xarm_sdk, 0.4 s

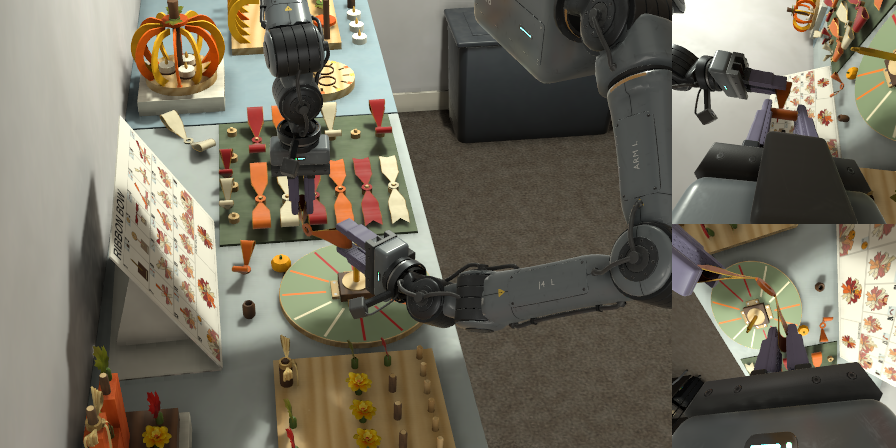R 430 -29 226, 0 0 -100, 96 -29 0, 13. L 388 77 219, 33 -95 -1, 1 2 -100, 34. Base. Camera 838 1339 1255, -26 -76 -60, -94 34 -2
right.set_servo_cartesian([429.9, -29.3, 225.9, 180.0, -0.2, 72.9])
right.set_gripper_position(122)
left.set_servo_cartesian([388.3, 76.7, 219.4, -90.8, 0.9, -160.9])
left.set_gripper_position(308)
base.move(0.0, 0.0, 0.0)

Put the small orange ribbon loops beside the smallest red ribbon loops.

right.set_servo_cartesian([429.8, -29.3, 225.2, 180.0, -0.1, 72.9])
right.set_gripper_position(430)
left.set_servo_cartesian([388.4, 76.6, 219.8, -90.5, 0.9, -160.9])
left.set_gripper_position(269)
base.move(0.0, -0.1, 0.0)
